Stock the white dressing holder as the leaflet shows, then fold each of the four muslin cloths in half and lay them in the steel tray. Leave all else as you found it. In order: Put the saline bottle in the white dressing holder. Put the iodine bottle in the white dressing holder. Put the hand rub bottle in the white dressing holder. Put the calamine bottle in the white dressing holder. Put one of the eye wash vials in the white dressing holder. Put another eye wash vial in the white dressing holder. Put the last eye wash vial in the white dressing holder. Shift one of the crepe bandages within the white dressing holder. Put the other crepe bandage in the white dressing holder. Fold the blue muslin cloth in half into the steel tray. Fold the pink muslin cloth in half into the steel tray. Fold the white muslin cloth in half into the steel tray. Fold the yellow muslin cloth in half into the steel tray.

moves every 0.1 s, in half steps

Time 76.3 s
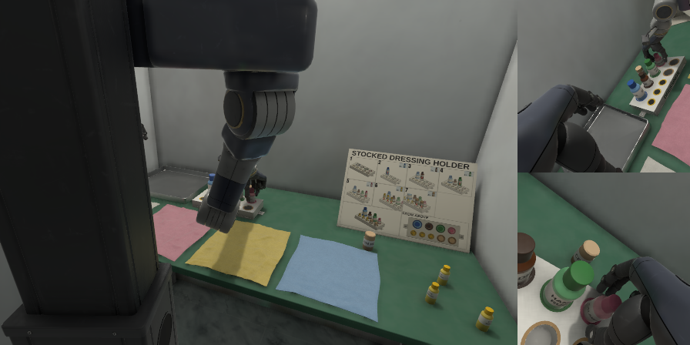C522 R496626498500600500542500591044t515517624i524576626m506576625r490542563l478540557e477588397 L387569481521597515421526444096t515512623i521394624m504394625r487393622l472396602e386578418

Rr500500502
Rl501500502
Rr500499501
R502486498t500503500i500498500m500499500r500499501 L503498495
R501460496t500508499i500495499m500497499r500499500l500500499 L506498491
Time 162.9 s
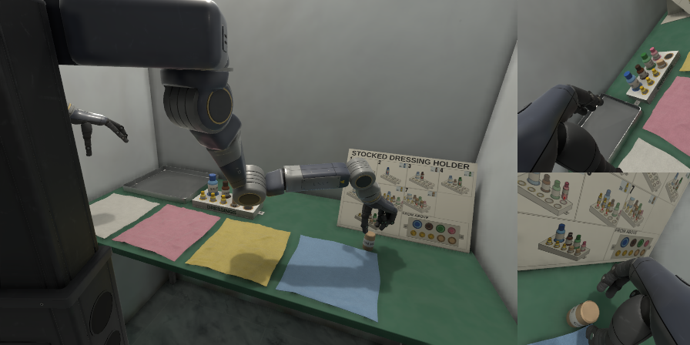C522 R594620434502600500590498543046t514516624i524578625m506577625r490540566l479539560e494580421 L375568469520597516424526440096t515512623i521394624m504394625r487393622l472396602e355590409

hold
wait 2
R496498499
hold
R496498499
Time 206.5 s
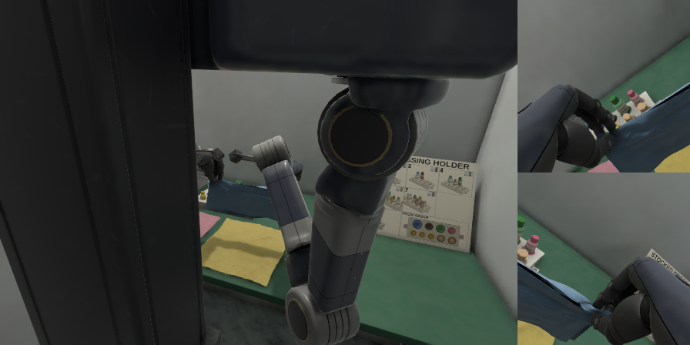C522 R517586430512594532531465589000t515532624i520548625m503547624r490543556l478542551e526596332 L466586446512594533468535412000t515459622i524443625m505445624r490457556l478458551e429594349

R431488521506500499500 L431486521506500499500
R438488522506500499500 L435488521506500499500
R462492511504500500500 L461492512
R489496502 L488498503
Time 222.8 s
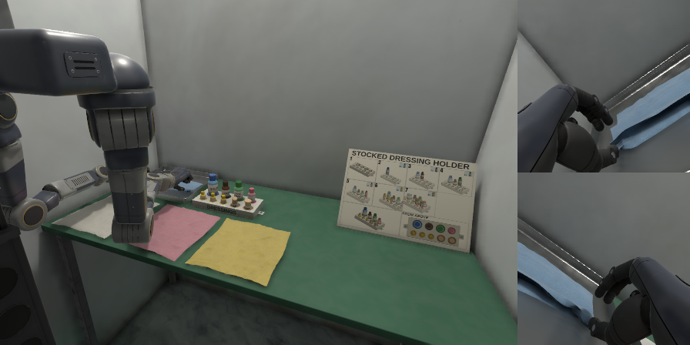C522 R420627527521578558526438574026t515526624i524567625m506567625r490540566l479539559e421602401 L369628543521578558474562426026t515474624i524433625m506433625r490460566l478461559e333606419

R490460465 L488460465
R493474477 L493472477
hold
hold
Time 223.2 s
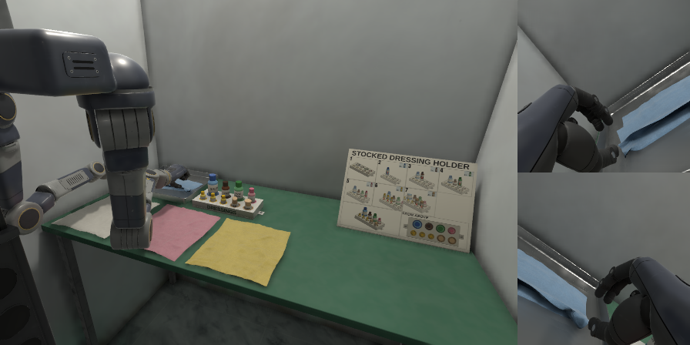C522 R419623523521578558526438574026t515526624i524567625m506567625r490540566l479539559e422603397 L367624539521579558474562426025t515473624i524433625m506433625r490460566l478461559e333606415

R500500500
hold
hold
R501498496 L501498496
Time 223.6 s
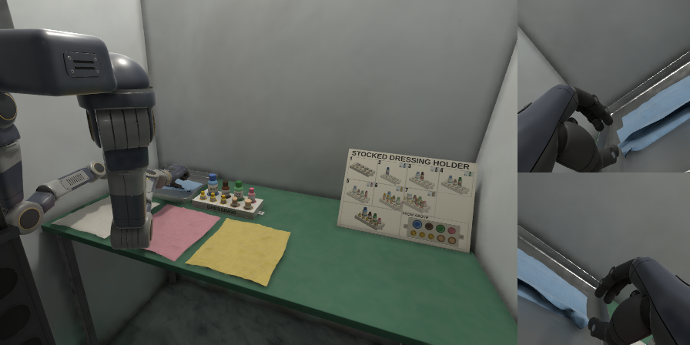C522 R419623523521578558526438574026t515526624i524567625m506567625r490540566l479539559e422603397 L368624539521579558474562426025t515473624i524433625m506433625r490460566l478461559e333606415

R503498496 L503498496
hold
hold
hold
L509498509486502504500
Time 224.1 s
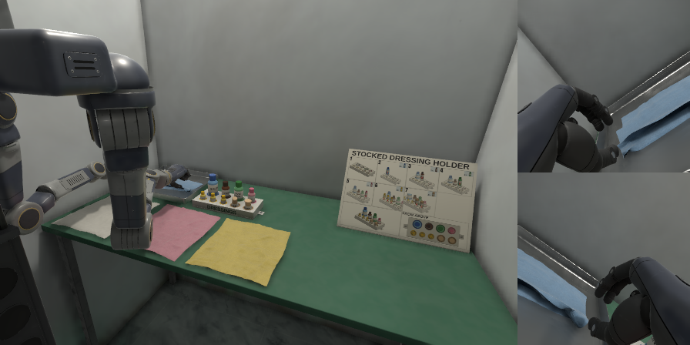C522 R419623523521578558526438574026t515526624i524567625m506567625r490540566l479539559e422603397 L368624539521579558474562426025t515473624i524433625m506433625r490460566l478461559e333606415

L517498520473500509500
L515500526469498512500
L515500526469498512500
L515500524467500512500
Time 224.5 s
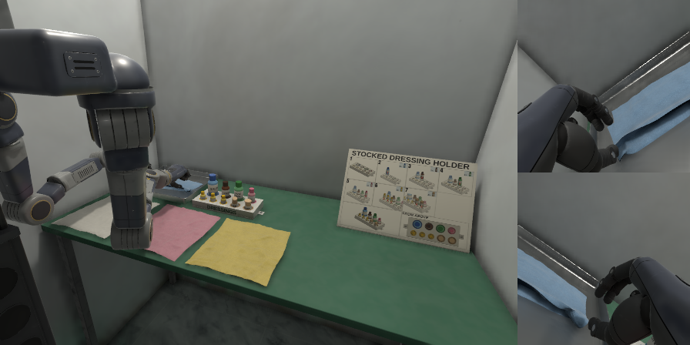C522 R419623523521578558526438574026t515526624i524567625m506567625r490540566l479539559e422603397 L371625544514591540470542415025t515473624i524433625m506433625r490460566l478461559e334605428

L517500524467500512500
L515508524469500510500
L515516522469500510500
L515522520469500512500
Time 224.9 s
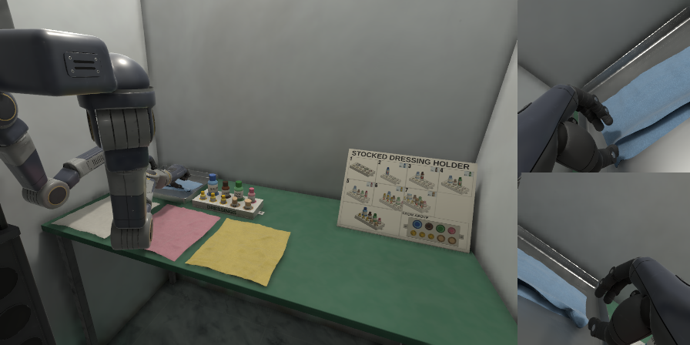C522 R419623523521578558526438574026t515526624i524567625m506567625r490540566l479539559e422603397 L374627548507598516467517407025t515473624i524433625m506433625r490460566l478461559e336600445

L512520519471500512500
L507512509483500506500
L502502502
L500498498500500500500
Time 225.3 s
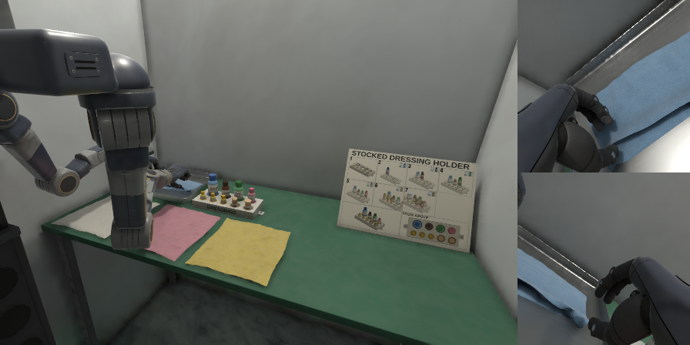C522 R419623523521578558526438574026t515526624i524567625m506567625r490540566l479539559e422603397 L376631551501600502467502406025t515473624i524433625m506433625r490460566l478461559e338595454

hold
L502500498
L502508498
L502516498
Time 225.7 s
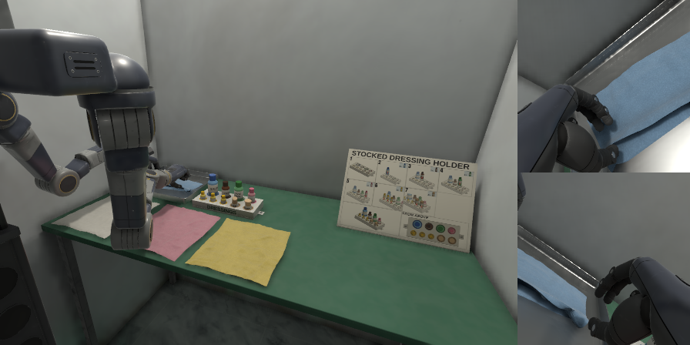C522 R419623523521578558526438574026t515526624i524567625m506567625r490540566l479539559e422603397 L376631551501600502467502406025t515473624i524433625m506433625r490460566l478461559e338595454

L500518500
L500516500
L502512498
L502508498
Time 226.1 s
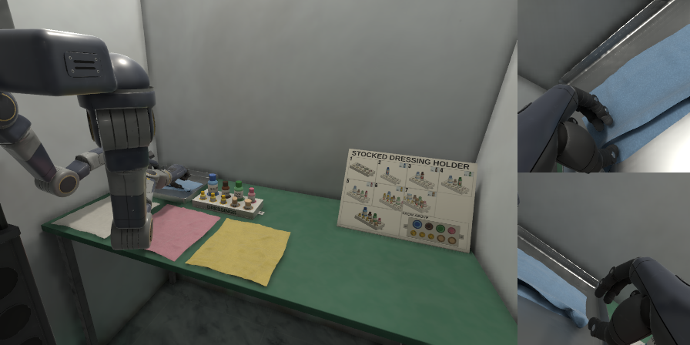C522 R419623523521578558526438574026t515526624i524567625m506567625r490540566l479539559e422603397 L376635551501600502467502406025t515473624i524433625m506433625r490460566l478461559e338595454

hold
hold
hold
Lt500496500i500504500m500505500
hold
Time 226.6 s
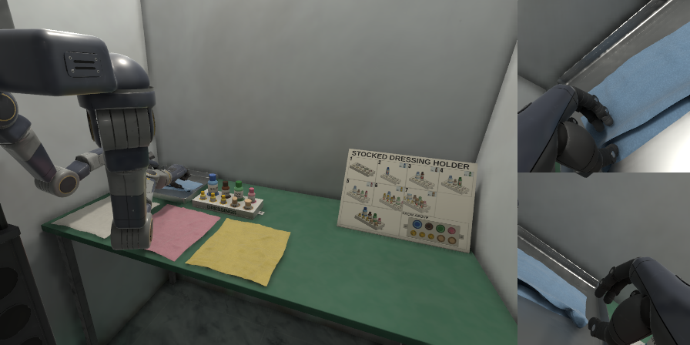C522 R419623523521578558526438574026t515526624i524567625m506567625r490540566l479539559e422603397 L376636551501600502467502406021t515471624i524435625m506435625r490460566l478461559e338595453

L502500500i500504500m500505500
Lt500497500i500504500m500505500
Lt500497500i500504500m500505500
Lt500497500i500504500m500505500
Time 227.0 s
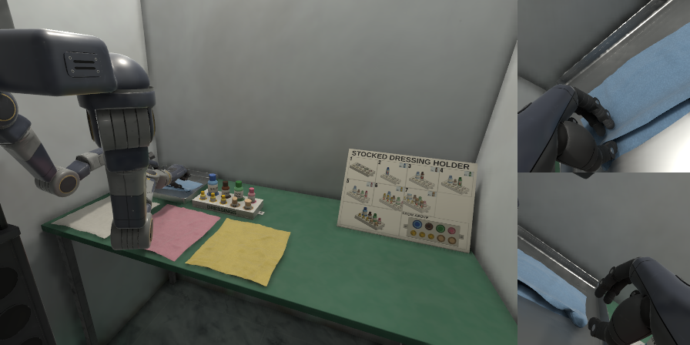C522 R419623523521578558526438574026t515526624i524567625m506567625r490540566l479539559e422603397 L376636551501600502467502406012t515468624i524440625m506441625r490460566l478461559e338595454

Lt500496500i500504500m500505500
Lt500496500i500504500m500505500
Lt500496500i500505500m500505500
Lt500496500i500505500m500505500
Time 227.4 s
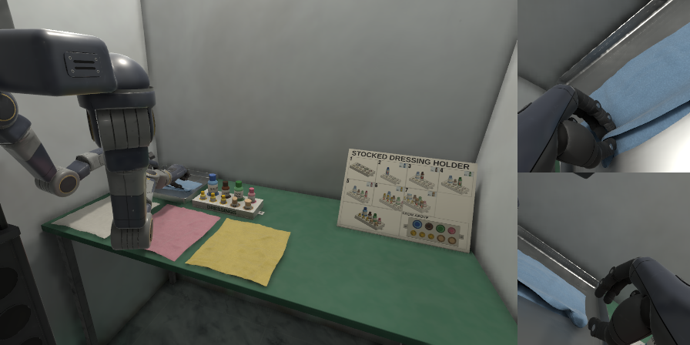C522 R419623523521578558526438574026t515526624i524567625m506567625r490540566l479539559e422603397 L376636551501600502467502406003t515464624i524445625m507447625r490460566l478461559e338595454

Lt500496500i500505500m500505500
Lt500495500i500505500m500506500
Lt500494500i499506499
Lt500495499i499503499m499503499
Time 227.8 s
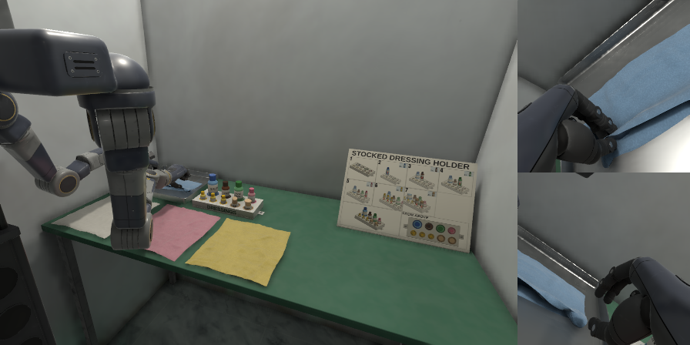C522 R419623523521578558526438574026t515526624i524567625m506567625r490540566l479539559e422603397 L376635551501600502467503406000t515464626i525449626m507450627r490460566l478461559e338595454

L500502496t501489497i498506498m499506497r500500499l501500499
Lt501484495i498508497m499508496r500500497l501500497
hold
L500502498r500500497l501500497
Lr500500497
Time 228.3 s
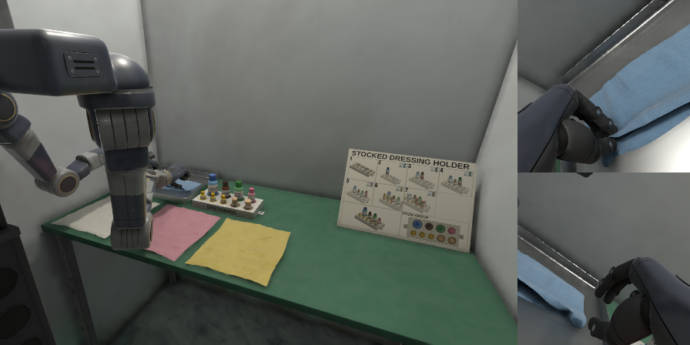C522 R419623523521578558526438574026t515526624i524567625m506567625r490540566l479539559e422603397 L376635551501600502467503406000t515464626i525450626m507450627r490460562l479461556e338595454

L502502500l500500498
Lr500500497l500500498
L502502500l500500498
L500504500r500499497l500499498
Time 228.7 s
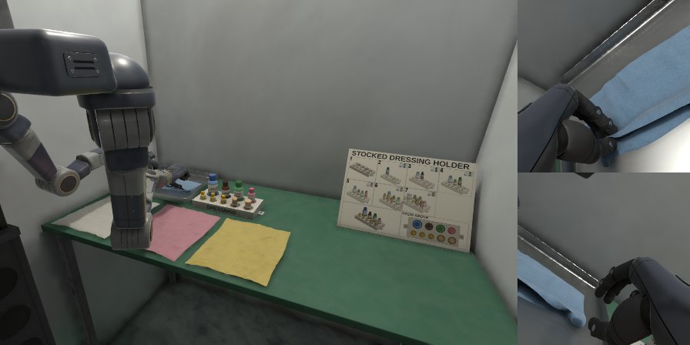C522 R419623523521578558526438574026t515526624i524567625m506567625r490540566l479539559e422603397 L376635552501600502467503406000t515464626i525450626m507450627r490460559l479460553e338595454

L500504500l500499498
L500504500
Lr500499499l500499499
hold
Lr499499499l500499499
Lr499499499
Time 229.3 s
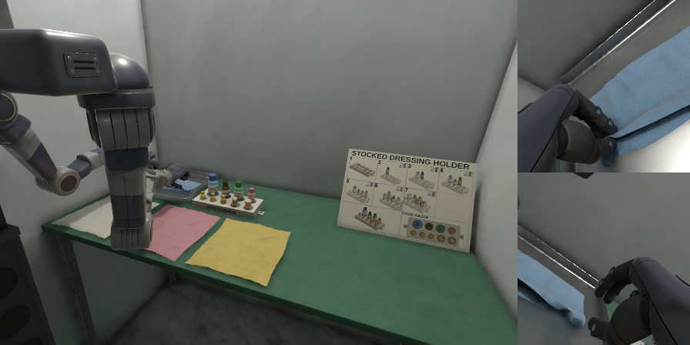C522 R419623523521578558526438574026t515526624i524567625m506567625r490540566l479539559e422603397 L376635552501600502467503406000t515464626i525450626m507450627r490458556l478458551e338594455

Lr500498499
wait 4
L502500498t502479493i496509497m498510495
L501496496t502475490i496511495m498512493
L500490496t502474490m498513493
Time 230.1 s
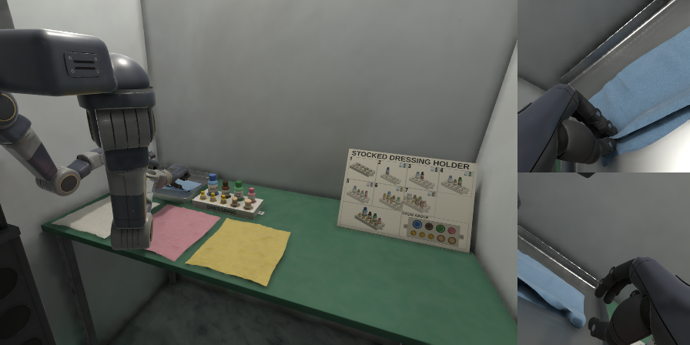C522 R419623523521578558526438574026t515526624i524567625m506567625r490540566l479539559e422603397 L376635552501600502467502406000t514464626i524452625m503451626r490457556l478458551e338595455

L500484496502500500500
L499478494506500499500
L497476490506500497500
L497476490506500497500
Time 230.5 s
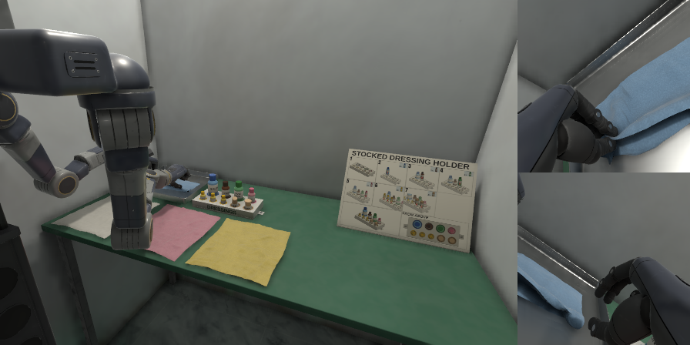C522 R419623523521578558526438574026t515526624i524567625m506567625r490540566l479539559e422603397 L376631551503600505467506406000t514464626i524453625m504452626r490457556l478458551e337596453

L499476492506500497500
L499476490508500497500
L499478488510500497500
L498478486512500497500
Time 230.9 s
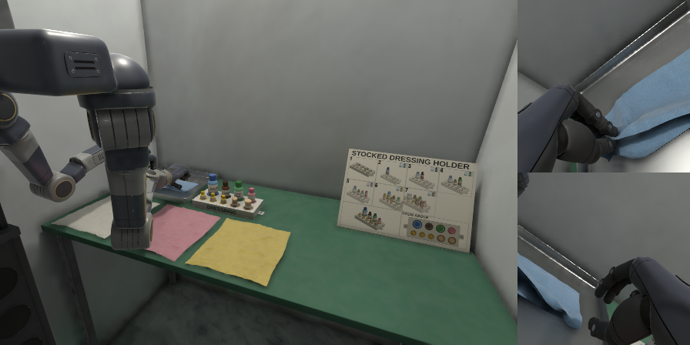C522 R419623523521578558526438574026t515526624i524567625m506567625r490540566l479539559e422603397 L375626549505599512467513406000t514464626i524453625m504452626r490457556l478458551e337598449

L496476486512500497500
L496478486510500497500
L498480486510500497500
hold
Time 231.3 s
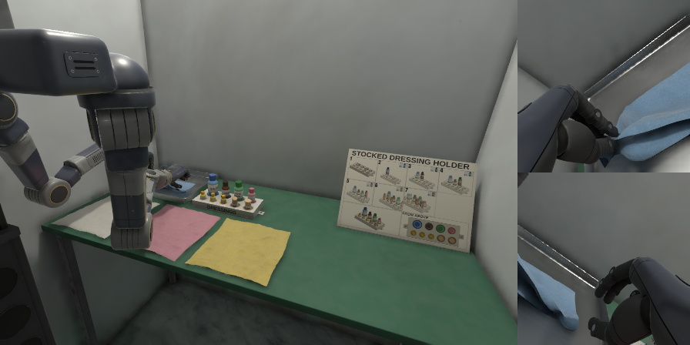C522 R419623523521578558526438574026t515526624i524567625m506567625r490540566l479539559e422603397 L375622547507598519468521408000t514464626i524453625m504452626r490457556l478458551e336600444

L500496496502500500500
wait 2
L502498498
hold
L499502494502500500500
L497508488
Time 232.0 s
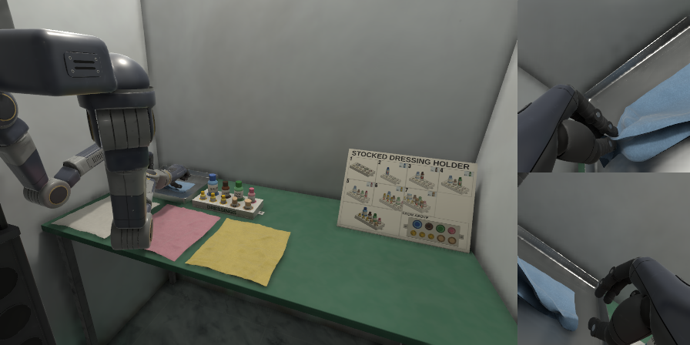C522 R419623523521578558526438574026t515526624i524567625m506567625r490540566l479539559e422603397 L375622547507598520468521408000t514464626i524453625m504452626r490457556l478458551e336600443

L496512484502500500500
L496512482
L496514482502500498500
L496516482
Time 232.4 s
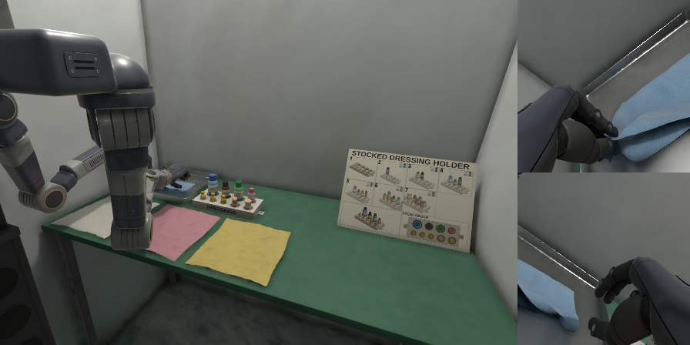C522 R419623523521578558526438574026t515526624i524567625m506567625r490540566l479539559e422603397 L374625544508597521468523408000t514464626i524453625m504452626r490457556l478458551e335602439

L496514484
L496514486
L496514486
L498516484
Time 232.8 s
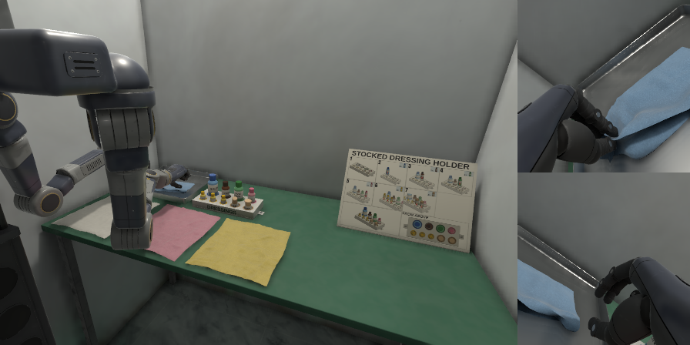C522 R419623523521578558526438574026t515526624i524567625m506567625r490540566l479539559e422603397 L373629541508597521468523408000t514464626i524453625m504452626r490457556l478458551e335603435

L498516484
L496516484
L496514486498500502500
L498514486
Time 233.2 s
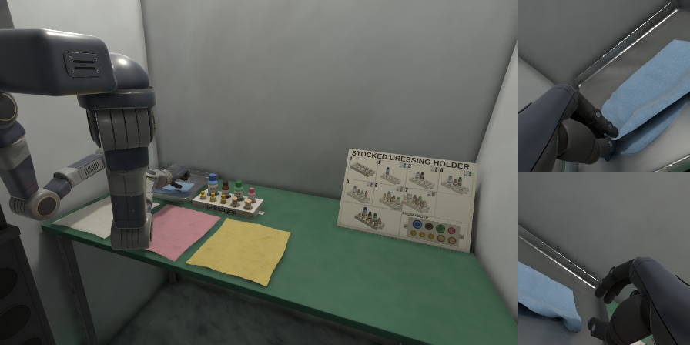C522 R419623523521578558526438574026t515526624i524567625m506567625r490540566l479539559e422603397 L372632538508597521468522408000t514464626i524453625m504453626r490457556l478458551e334604431

L499512488498500500500
hold
L500500498
hold
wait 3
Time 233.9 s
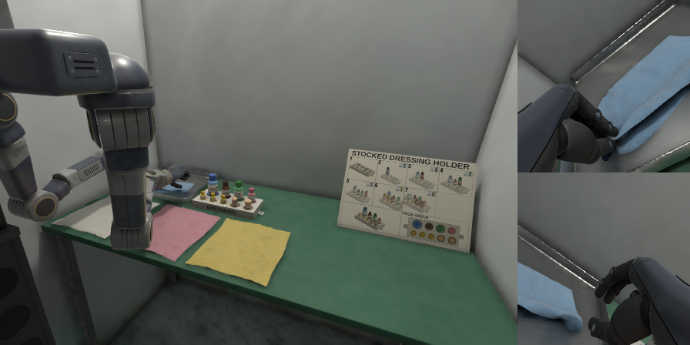C522 R419623523521578558526438574026t515526624i524567625m506567625r490540566l479539559e422603397 L372634537508598520468521408000t514464626i524453625m504453626r490457556l478458551e334604430

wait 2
Lt503477491i497507497m501509494r499500501l500500501
Lt502489496i499498500m502499498r500501502l500500503
Lt501502499i500487502m503488500r500502505l501502506
Lt501507499i500484501m503483500r500502508l501502507
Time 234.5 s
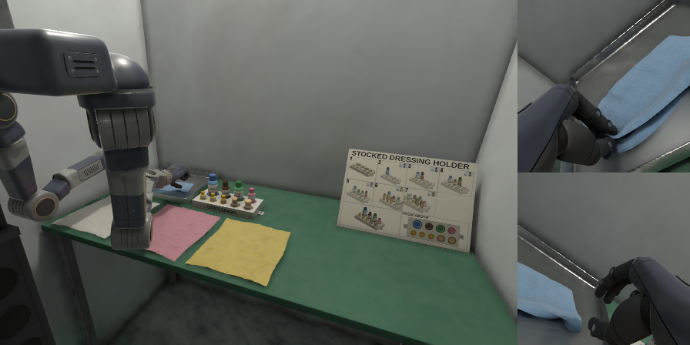C522 R419623523521578558526438574026t515526624i524567625m506567625r490540566l479539559e422603397 L372634537508598520468521408001t515463624i524447626m505446625r490459560l478460555e334604430

Lt501510499i500483500m503484500l500501503
Lt500507500i500488499m501492500r500501505l500500502
Lt500502500i500497499m500498500r500500502l500500501
Lr500500501
Lm500501500
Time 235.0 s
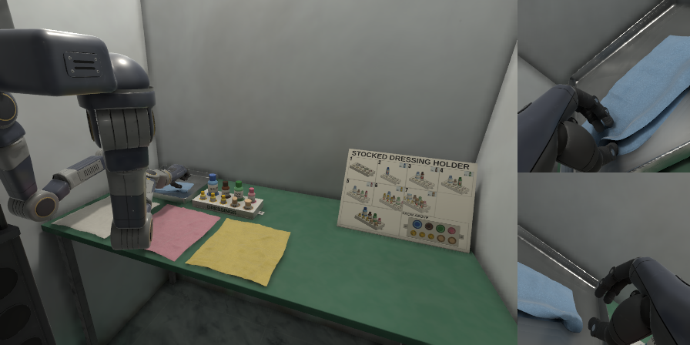C522 R419623523521578558526438574026t515526624i524567625m506567625r490540566l479539559e422603397 L372634537508598520468521408021t515471624i524435625m506435625r490460566l478460559e334604430

L500500500l501501501
L500498502
hold
L502496500
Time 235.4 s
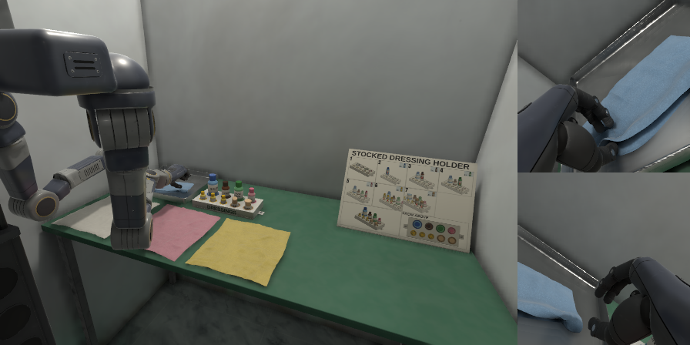C522 R419623523521578558526438574026t515526624i524567625m506567625r490540566l479539559e422603397 L372634537508598520468521408020t515471624i524436625m506435625r490460566l479461559e334604431

L502494498
L502490498
L500484498
L498474498
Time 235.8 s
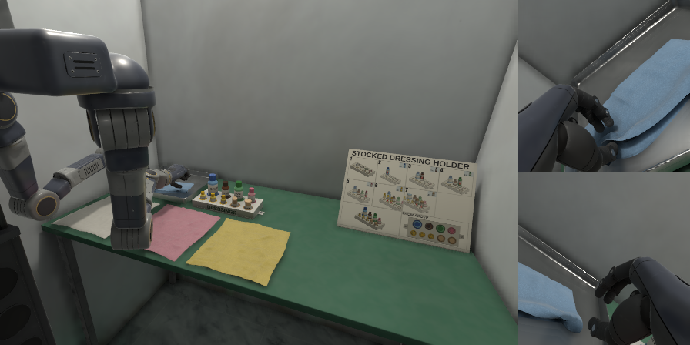C522 R419623523521578558526438574026t515526624i524567625m506567625r490540566l479539559e422603397 L372632537508598520468521408020t515471624i524436625m506435625r490460566l479461559e334604431

L494462497
L489450495
L483440494
L479436493
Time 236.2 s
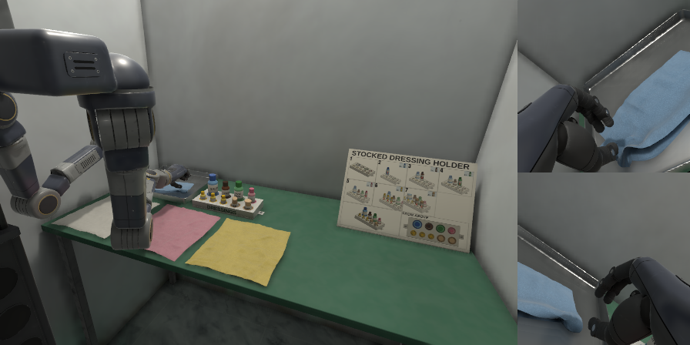C522 R419623523521578558526438574026t515526624i524567625m506567625r490540566l479539559e422603397 L369620537508598520468522408020t515471624i524436625m506435625r490460566l479461559e334604433

L475436491
L481450492
L491476495
L498494498
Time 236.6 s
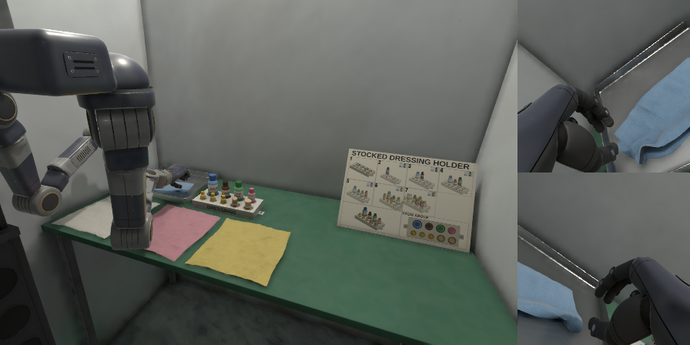C522 R419623523521578558526438574026t515526624i524567625m506567625r490540566l479539559e422603397 L365612536508598520468521408020t515471624i524436625m506435625r490460566l479461559e334603435

hold
hold
R497482464489502505500t500490500i500510500m500510500 L495494462t500509500i500491500m500491500
R493466428475502509500t500483500i500517500m500517500 L491490425498502502500t500518500i500482500m500483500
R491460414469500512500 L487488409t500518500i500482500m500482500
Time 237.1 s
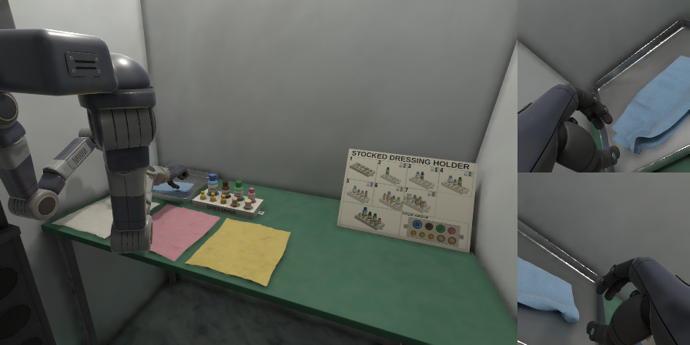C522 R418620515519584551529446579044t515518624i524577625m506576625r490540566l479539559e423604393 L364611528507598519467521408037t515479624i524427626m506427625r490460566l479461559e334605429

R491462414467500512500i500508500 L489488411496502500500
R492464416467500510500 L491490414
R496468418469500510500 L495494416496502500500
R512478418473502509500 L514500420494502503500
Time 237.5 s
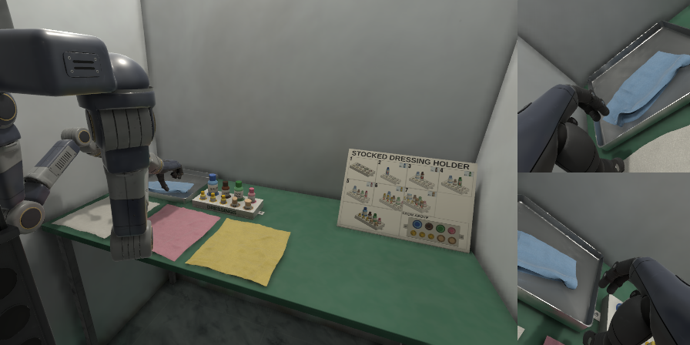C522 R416612496511595531533468589060t515509624i524584625m506584625r490540566l479539559e425605389 L362609509507598518466519408059t515490624i524416625m506415625r490460566l479461559e334606414

R530490418477502507500 L537506425494502503500
R546504420483502506500 L554510433492502503500
R557512424489502505500 L561514438492502503500
R562514430488502503500 L563516442492502503500
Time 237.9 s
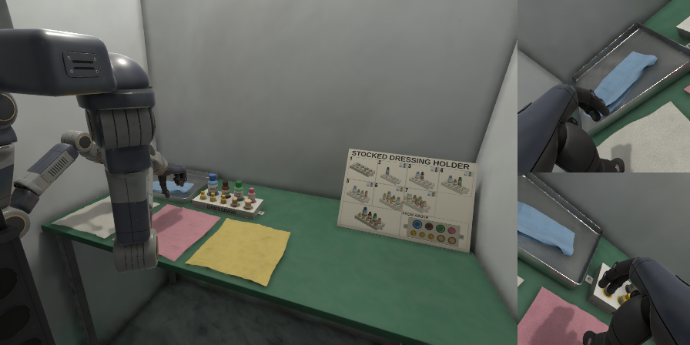C522 R425612479507598518535481592060t515509624i524584625m506584625r490540566l479539559e432606380 L372612494505599513464514408060t515490624i524416625m506415625r490460566l479461559e332605404

R560514430488502503500 L563516442494500503500
R558514430490502503500 L561516440494500503500
R558516428490500503500 L561516440492502501500
R558514428490502503500e542482432 L561516440492502501500
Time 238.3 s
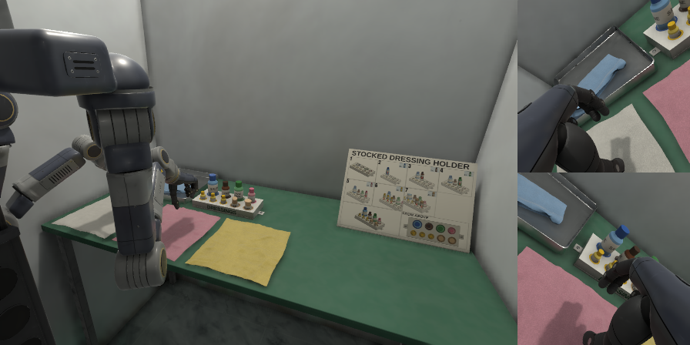C522 R438616463504599511536489593060t515509624i524584625m506584625r490540566l479539559e441604365 L386615481503600508464508407060t515490624i524416625m506415625r490460566l479461559e329605402

R558514430490502503500e538476433 L561516442492502503500
R558514430488500503500e529472430 L561514442494502503500
R554514435490502503500 L558514446494502503500
R531508460 L534508465
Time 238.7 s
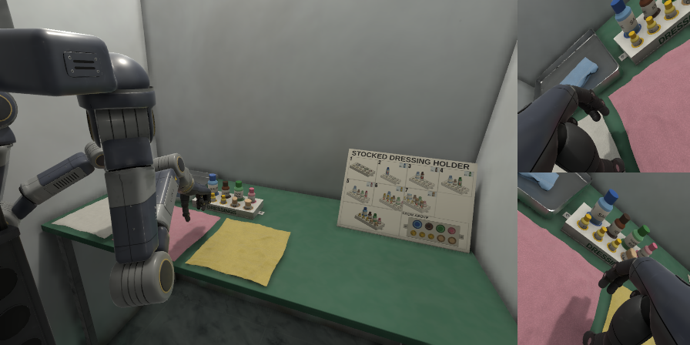C522 R450619448501600503537497593060t515509624i524584625m506584625r490540566l479539559e448598350 L399619469501600503463503407060t515490624i524416625m506415625r490460566l479461559e329605408

R510502487498500500500
L498500498
hold
hold
